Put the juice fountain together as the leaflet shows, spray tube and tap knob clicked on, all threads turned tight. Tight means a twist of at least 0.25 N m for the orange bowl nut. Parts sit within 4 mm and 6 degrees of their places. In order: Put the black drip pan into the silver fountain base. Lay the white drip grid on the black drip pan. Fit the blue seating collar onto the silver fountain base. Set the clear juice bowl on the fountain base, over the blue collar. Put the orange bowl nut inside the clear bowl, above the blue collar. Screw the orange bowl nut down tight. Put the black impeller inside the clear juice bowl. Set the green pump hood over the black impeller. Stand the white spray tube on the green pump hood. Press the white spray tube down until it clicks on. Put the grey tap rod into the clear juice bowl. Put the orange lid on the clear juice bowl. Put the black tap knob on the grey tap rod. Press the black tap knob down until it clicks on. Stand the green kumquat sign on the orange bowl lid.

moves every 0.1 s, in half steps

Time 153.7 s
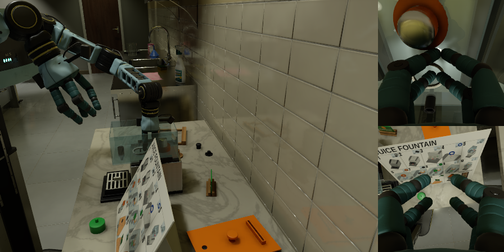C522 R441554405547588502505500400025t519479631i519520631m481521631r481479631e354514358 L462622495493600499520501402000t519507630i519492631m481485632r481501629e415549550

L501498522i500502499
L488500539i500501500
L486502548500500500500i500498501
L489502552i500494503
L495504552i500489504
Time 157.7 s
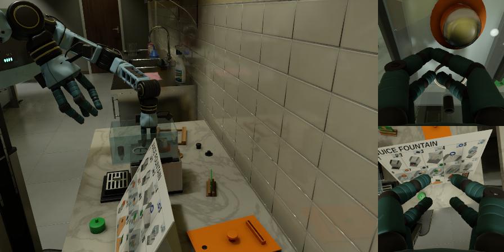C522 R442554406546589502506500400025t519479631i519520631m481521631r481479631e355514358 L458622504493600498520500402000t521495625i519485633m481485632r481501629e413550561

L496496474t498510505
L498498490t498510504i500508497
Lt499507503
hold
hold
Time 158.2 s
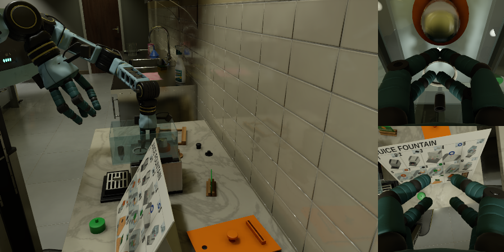C522 R441554405547588503505500400025t519479631i519520631m481521631r481479631e354514358 L458622500493600499520500402000t519506630i519492631m481485632r481501629e413550558

hold
L502498481
L508498463
L524498462
L534498478
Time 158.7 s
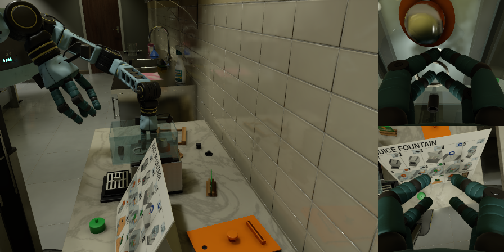C522 R441554405547588502505500400025t519479631i519520631m481521631r481479631e354514358 L460622496493600499520500402000t519507630i519492631m481485632r481501629e414550553

L521498501
L501498524i500502499
L491500541
L488502548
L491502553i500494502
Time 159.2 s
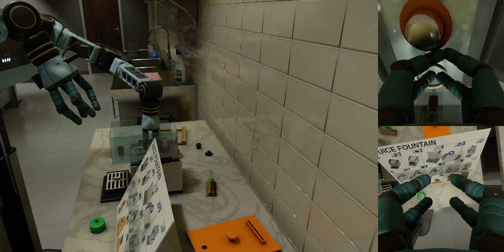C522 R441554405547588503505500400025t519479631i519520631m481521631r481479631e355514358 L461621497493600498519499402000t519510632i519498628m481485632r481501629e414549554

L494504555i500489504
L502504557i500485506
L505506550t500495498i500485505
L493506534t501489496i500495502
L482508510t503479492i500505499
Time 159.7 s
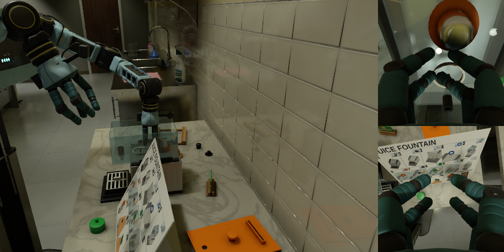C522 R440554404547588503505500400025t519479631i519520631m481521631r481479631e355514358 L460621505494600498518499402015t517515633i519484633m481485632r481501629e413549562

L489508468t505472487i500509497
L503502423t503486493i500508497
L522496423t500503502
L534494449t498513506i500509497
L520498489t497517507i500509497
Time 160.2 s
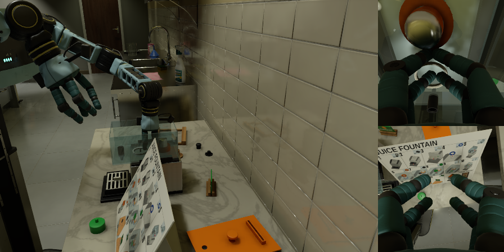C522 R441554406547588502505500400025t519479631i519520631m481521631r481479631e354514358 L461622496492600499520500402000t520499628i519483633m481485632r481501629e415549552

L506498517t498509504i500518494
L499500533t500502501i500520493
L497500542
L497498544
L500496545
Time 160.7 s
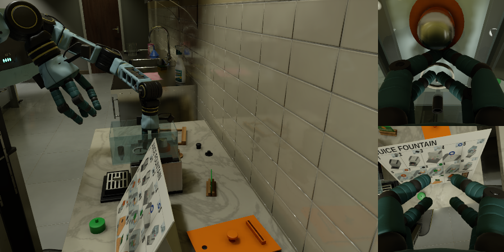C522 R441554405547588503505500400025t519479631i519520631m481521631r481479631e355514358 L460622500493600498520500402000t519509631i519496630m481485632r481501629e414549556

L505496550t500498499
L507498552
L496500536t501490496
L483502516t502480492
L485502487t504472486
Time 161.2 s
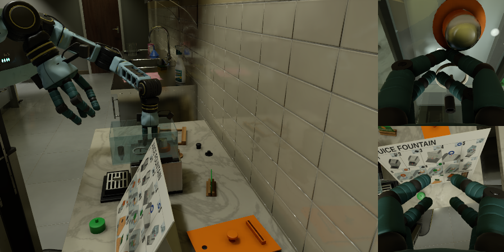C522 R441554405547588503505500400025t519479631i519520631m481521631r481479631e355514358 L459621506493600498519500402000t518509632i519499628m481485632r481501629e413549562

L491500461t501488495
L496498462t500497499
L496496474t499500500
Lt499500500
hold
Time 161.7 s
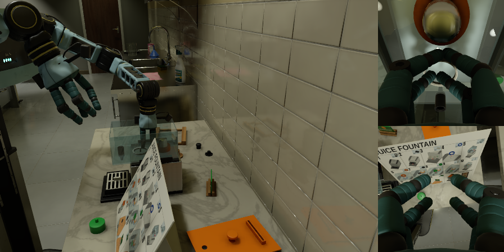C522 R441554405547588503505500400025t519479631i519520631m481521631r481479631e354514358 L458622500493600499520500402000t519509632i519497628m481485632r481501629e413549558

hold
hold
hold
Lt500508499i500494501m500490499r500512502
Lt500519500i500487502m500486501r500510501
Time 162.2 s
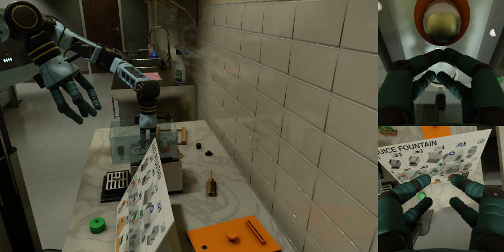C522 R441554405547588502505500400025t519479631i519520631m481521631r481479631e354514358 L458622500493600498520500402000t518510632i519497628m481485632r481501629e413549558

Lt500522500i500485503m500486500r500513502
Lt500524499i500484503m500485500r500514502
Lt500516499i500483502m500485499r500515502
Li500484501m500488499r500515501
Li500484500r500515500
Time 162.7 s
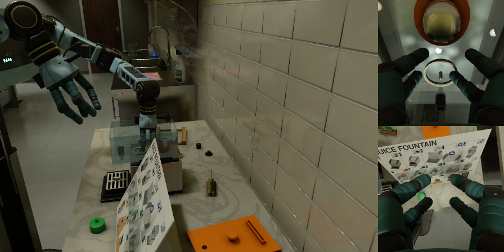C522 R441554405547588502505500400025t519479631i519520631m481521631r481479631e354514358 L458622500493600498520500402050t518540631i519474632m481462631r481523632e413549558

Li500484499r500515499
Li500489499r500514499
Lr500510499
hold
hold
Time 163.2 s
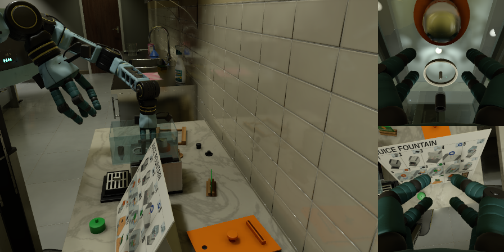C522 R441554405547588502505500400025t519479631i519520631m481521631r481479631e354514358 L458622500493600498520500402065t518541631i519459631m481459631r481540631e413549558

L509500502501494496500r500501500
L519502502503486493500
L529504502504476491500
L535504500504468489500
L538504504502462491500
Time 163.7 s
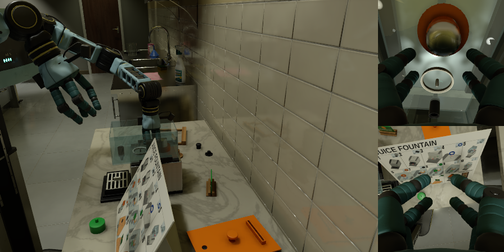C522 R441554405547588502505500400025t519479631i519520631m481521631r481479631e354514358 L463622500497600500531501405066t518541631i519459631m481459631r481541631e414549556

L536502506501462494500
L530500508499466496500
L524500507500474498500
L513500505500484498500
hold
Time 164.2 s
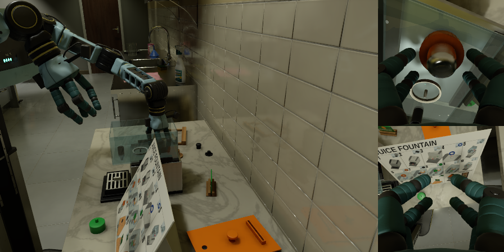C522 R441554405547588502505500400025t519479631i519520631m481521631r481479631e354514358 L469623501500600500551500414066t518541631i519459631m481459631r481541631e415549552

L500498502
hold
L498498502500500500500
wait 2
Lt500488500i500512500m500512500r500488500
hold
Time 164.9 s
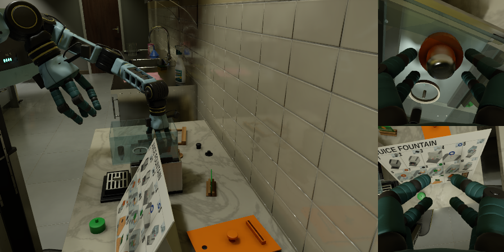C522 R441554405547588502505500400025t519479631i519520631m481521631r481479631e354514358 L470623501500600500552500415056t518535631i519464631m481463631r481536631e415549552

Lt500488500i500512500m500512500r500488500
Lt500495499i500509499m500508499r500492499
Lt500480494i500531490m500527491r500473491
Lt500468487i500549477m500542478r500458478
Lt500464485i500552472m500540476r500460476
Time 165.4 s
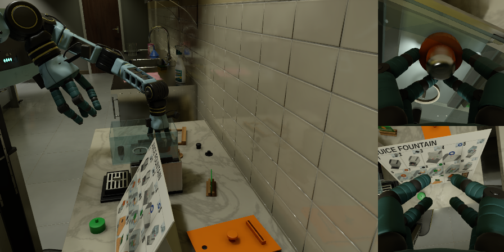C522 R441554405547588503505500400025t519479631i519520631m481521631r481479631e354514358 L470623501500600500552500415049t519532630i519467631m481494623r481505622e415549552

Lt500460483i500555469m500527484r500475485
Lt500464487i500550475m500517491r500484491
Lt500468489i500546479m500513494r500488494
Lt499470491i500543483m500510496r500491497
Lt499472492i500540485m500508497r500493498
Lt499474493i500538487m500506499r500495499
L497500505502510498500t500475493i500537487m500504499r500496499
L495500505502522498500t500476494i500535489m500503500r500498500
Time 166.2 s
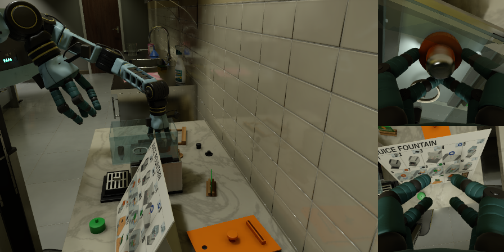C522 R441554405547588503505500400025t519479631i519520631m481521631r481479631e354514358 L470623501499600500552500414050t519532631i519466631m481494624r481505624e415549552

L495500507502532498500t499477494i500534489m500501500r500499500
L496500509500536498500t499478495i501533490m500499501
L496500509500538498500t499479495i501532491m500498502r500499500
L496500509500538498500i501531491m500497502
L495500507500528498500i501531491
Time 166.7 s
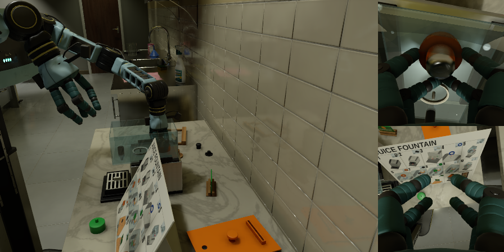C522 R441554405547588503505500400025t519479631i519520631m481521631r481479631e354514358 L469623502500600500531500405050t520532631i519466631m481496623r481508625e415548553

L497500507i501531491
Li501531491m501496503
Li501532491m501497502r500497499
Li501532491m501498502r500496499
Li501532491m501498502
L498500502500500500500i502532491m501498502r500497499
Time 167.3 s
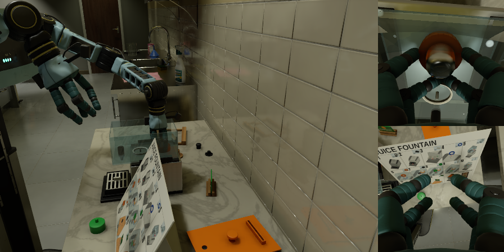C522 R441554405547588503505500400025t519479631i519520631m481521631r481479631e354514358 L469623502500600500526500403050t520533631i519466631m481495623r481508626e415548554

Li502532491m501498502
Li502532490m501498501
Li502532490m501498501
Lt499487498i501520496m501499501r500498499
Lt500498500i500503500m500500501r500499500
Lt500502500i500498500m500498500r500502500
Lt500504500i500496500m500496501r500504501
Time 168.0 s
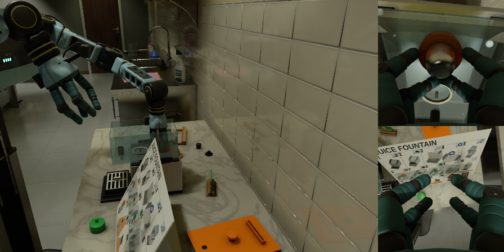C522 R441554405547588503505500400025t519479631i519520631m481521631r481479631e354514358 L469623502500600500526500404055t520535631i519464631m481495623r481509626e415548553

Lt500507500i500493500m500486503r500513502
Lt499512500i500489500m500466507r500527504
Lt499506500i500494500m500459506r500526504
Lt499500500i500500499m500473504r500519503
Li500504500m500490501r500510501
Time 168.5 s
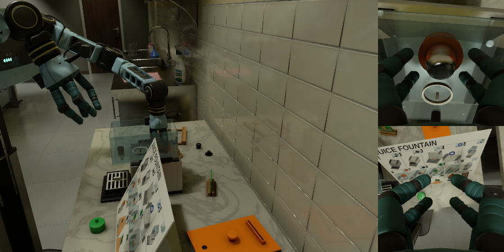C522 R441554405547588502505500400025t519479631i519520631m481521631r481479631e354514358 L469623502500600500526500403069t519542631i519457631m481458631r481536631e415548553

hold
Li500502500m500502500r500503500
hold
L498498502
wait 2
L497482505500504500500
L497464505500506500500
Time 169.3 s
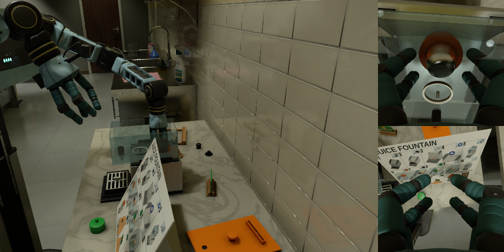C522 R441554405547588503505500400025t519479631i519520631m481521631r481479631e354514358 L469621502500600500525500403065t519541631i519460631m481459631r481540631e415548554

L499446504
L498436502
L497420503502500498500
L497406507501500496500
L499394521503500493500
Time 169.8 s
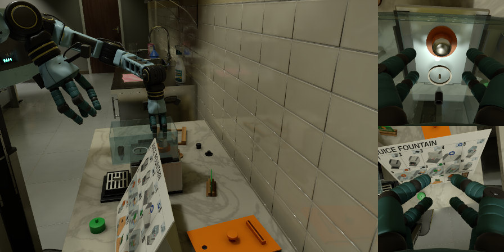C522 R441554405547588503505500400025t519479631i519520631m481521631r481479631e354514358 L469606503502600500523500403065t519541631i519460631m481459631r481540631e417543559

L501392543502500491500
L504406575502502489500
L505430603502502489500
L504460626504502489500
L500484635504500489500
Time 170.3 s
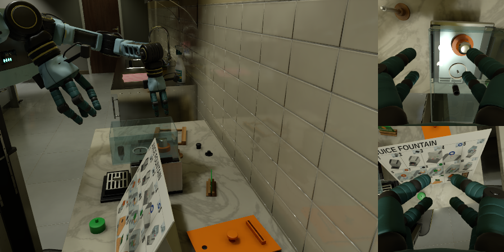C522 R441554405547588503505500400025t519479631i519520631m481521631r481479631e354514358 L470590521510599502522500402065t519541631i519460631m481459631r481540631e414536574

L494506639503500487500
L487522636503500487500
L482538631503502487500
L477552626504502489500
L478566620506502488500
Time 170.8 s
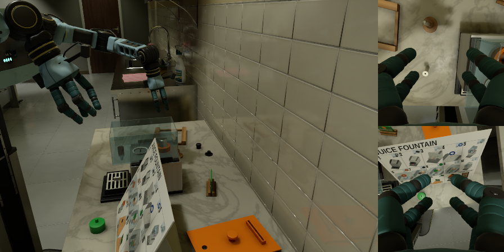C522 R441554406547588503505500400025t519479631i519520631m481521631r481479631e354514358 L468597548519598504521500402065t519541631i519460631m481459631r481540631e400533593

L478576613504500489500
L480580605504500489500
L484580594502500491500
L486566573503500493500
L489550552
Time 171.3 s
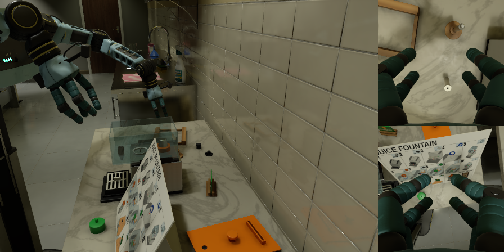C522 R441554406547588502505500400025t519479631i519520631m481521631r481479631e354514358 L465613568525597506521500402065t519541631i519460631m481459631r481540631e389533600

L492528530
L497512513
hold
hold
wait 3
L497498497
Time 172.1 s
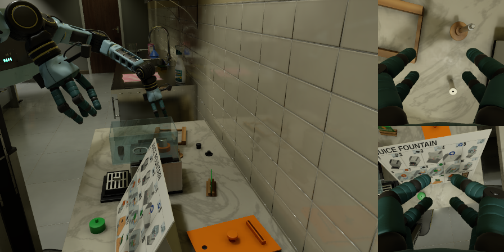C522 R441554406547588502505500400025t519479631i519520631m481521631r481479631e354514358 L465616570526596506521500402065t519541631i519460631m481459631r481540631e388534601

hold
hold
hold
hold
B502502496
B508508484
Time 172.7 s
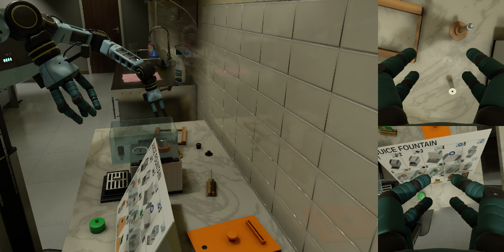C522 R441554405547588502505500400025t519479631i519520631m481521631r481479631e354514358 L465615570526596506521500402065t519541631i519460631m481459631r481540631e389534601

B516517468
B523525453
B529531442
B533535435
B535536433
